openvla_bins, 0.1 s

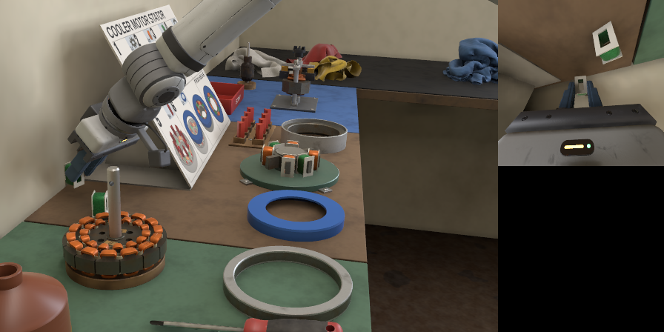R -266 6 916, -61 58 54, -47 28 -84, 22. Camera 382, 5 -94 -34

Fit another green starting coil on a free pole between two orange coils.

133 120 125 128 128 128 30
